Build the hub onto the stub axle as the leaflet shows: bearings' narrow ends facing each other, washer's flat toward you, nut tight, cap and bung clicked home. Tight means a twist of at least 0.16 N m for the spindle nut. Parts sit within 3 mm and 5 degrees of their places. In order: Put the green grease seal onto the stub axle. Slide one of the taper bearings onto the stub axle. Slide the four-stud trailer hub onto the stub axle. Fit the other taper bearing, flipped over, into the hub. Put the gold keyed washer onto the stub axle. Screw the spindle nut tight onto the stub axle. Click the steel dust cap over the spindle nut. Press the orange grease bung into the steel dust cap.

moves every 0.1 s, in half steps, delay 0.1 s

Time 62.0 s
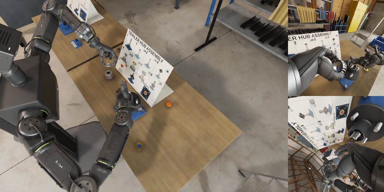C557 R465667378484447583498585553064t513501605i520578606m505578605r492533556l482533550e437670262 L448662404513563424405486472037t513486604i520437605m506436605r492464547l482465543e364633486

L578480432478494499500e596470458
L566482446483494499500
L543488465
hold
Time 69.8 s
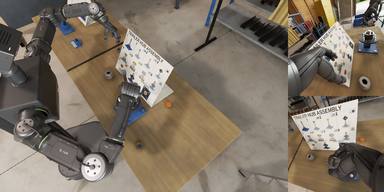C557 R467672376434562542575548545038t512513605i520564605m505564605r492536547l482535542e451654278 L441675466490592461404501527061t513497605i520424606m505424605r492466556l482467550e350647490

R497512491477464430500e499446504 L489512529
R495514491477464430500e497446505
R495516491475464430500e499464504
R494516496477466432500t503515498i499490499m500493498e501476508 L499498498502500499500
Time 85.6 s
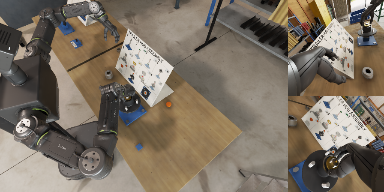C557 R468691374499600500559500581038t512510604i520562605m504561605r492536547l482535542e451647279 L439677471489594467405501533061t513497605i520424606m505424605r492466556l482467550e349647490

Rt500499500i500502500m500502500
Rt500498500i500503500m500503500
Rt501493500i500509500m500512500r500499503l501498502
Rt501495500i500509500l500498504
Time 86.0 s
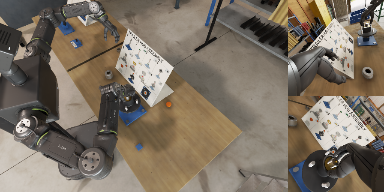C557 R468691374499600500559500581045t512508605i520566605m505565605r492536547l482535543e451647279 L439677471489594467405501533061t513497605i520424606m505424605r492466556l482467550e349647490

Rt501497500m501509500r500498506l500499503
Rr500500504l500499505
Rt500501500m501500500r500500503
Rr500500502
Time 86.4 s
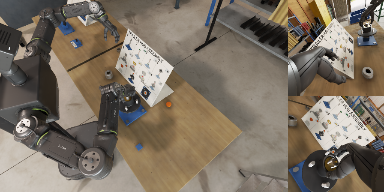C557 R468691374499600500559500581056t513505605i520572605m505574605r492535552l482533547e451647279 L439677471489594467405501533061t513497605i520424606m505424605r492466556l482467550e349647490

hold
Rr500500501l500500501
Rr500500501
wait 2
Rr500499501 Lt500501500i499498500m500505499
Lt500505500i497493500m499519492
Lt500510499i495489499m500536474
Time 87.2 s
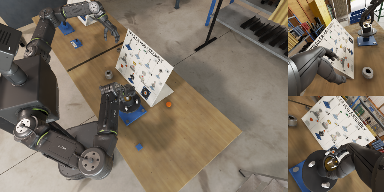C557 R468691374499600500559500581055t513506605i520573605m506573605r492534555l482533550e451647279 L439677471489594467405501533060t512498605i519423606m505427605r492466556l482467550e349647490

Lt500512499i494489498m500533462
hold
hold
Lm500502494
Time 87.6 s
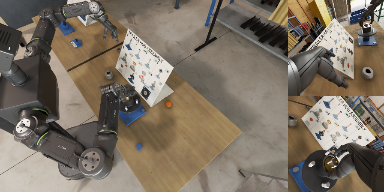C557 R468691374499600500559500581055t513506605i520573605m506573605r492534555l482533550e451647279 L439677471489594467405501533060t512509604i513412604m505463570r492466556l482467550e349647490

Lm501500496
hold
hold
R497496497 L498500501500498500500t500498501i500502501
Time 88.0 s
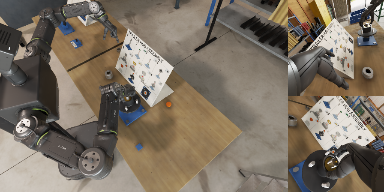C557 R468691374499600500559500581055t513506605i520573605m506573605r492534555l482533550e451647279 L439677471489594467405501533061t512510603i513411604m505463563r492466556l482467550e349647490

R497476497 L498512513504488501500t500490501i500511501
R500456494503500501500 L499526528509474501500t500484501i500516501
R514446472504502505500 L500542544514460504500t500488501i500514501
R526450445507502508500 L500552557516448505500i500505500
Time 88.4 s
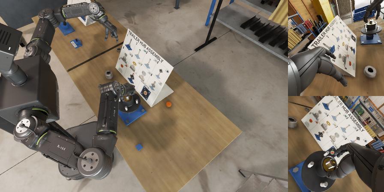C557 R469686373499600501559500581054t513506605i520573605m506573605r492534555l482533550e450645278 L439681476492595470402498521041t512498606i513426605m506463563r492466556l482467550e347648490

R542468412510504511500 L499560568518440504500i500503500
R553486392511502515500 L501566573520434504500t500499498
R560502381512504517500 L501570578523430505500t500504500i500504500
R561510379512504517500 L503572579523430505500t500496500i500509500m500500498r500500498l500500499
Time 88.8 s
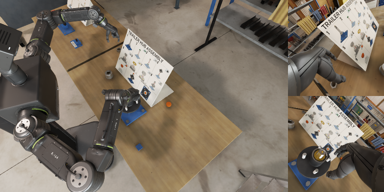C557 R476682357491599507560500580054t513506605i520573605m506573605r492534555l482533550e442648265 L440692488498597478401495485037t512496605i513429605m506463563r492466556l482467550e343651489

R561514379514504516500e449518441 L501576580525428504500t500498499i500499500m499500500r499500500l500500501
R561514379514504516500 L502576577525430504500t500500499i500497500l500500501
R561514379512504517500 L502574571523434505500t500499499m500500501r500500501l500500501
R560514381512504517500 L501570561521438506500t500499500
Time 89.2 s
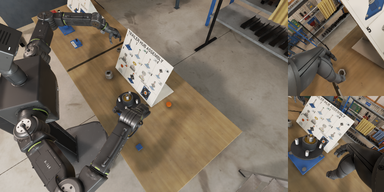C557 R487684338481597515562500578054t513506605i520573605m506573605r492534555l482533550e434651255 L441705501501599490415495447036t512495604i513429605m505463562r491466556l482467551e345652490

R554514391511502515500 L501564542518446504500
R546512405511502513500 L499558523516456503500
R529508436 L499540511511472501500
R514502466
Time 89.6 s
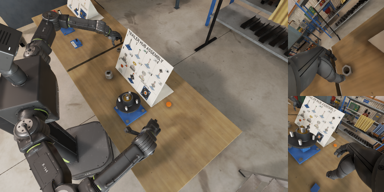C557 R495686322473594522563500578054t513506605i520573605m506573605r492534555l482533550e431653253 L441715507500600499432499426035t513493604i513429605m505463562r492466556l482467551e350653490

R503500489e504502501 L498506501504494499500e511494501
Re503496501 Le506494500
hold
hold
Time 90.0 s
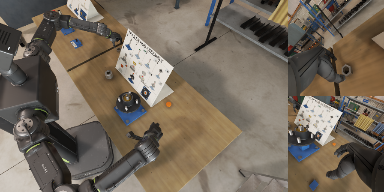C557 R495687320473594522563500578054t513506605i520573605m506573605r492534555l482533550e431653253 L441716507500600500434500425035t513493604i513429605m505463562r492466556l482467551e351652490

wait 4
R498498501 L498498501
L498500501
hold
R498500501
hold
hold
